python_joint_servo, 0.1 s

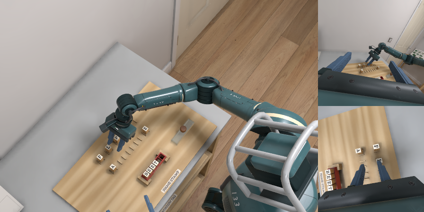R joints 63 25 -60 73 -104 78 -34, 579 -87 88, 12 41 -90, 96 -29 -1, 36. L joints 8 24 16 139 -102 67 -13, 412 167 314, 65 -76 -7, -75 -65 10, 110. Torso joints 386. Base. Camera 224 457 1628, 15 -44 -89, -94 -34 1
right.servo_j([1.105, 0.440, -1.044, 1.270, -1.816, 1.360, -0.601])
right.gripper.move(0.036)
left.servo_j([0.133, 0.418, 0.276, 2.433, -1.784, 1.174, -0.229])
left.gripper.move(0.110)
torso.move(0.386)
base.move(0.000, 0.000, 0.000)

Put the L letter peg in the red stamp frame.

right.servo_j([1.143, 0.372, -1.047, 1.107, -1.811, 1.342, -0.690])
left.servo_j([0.132, 0.418, 0.277, 2.433, -1.782, 1.173, -0.230])
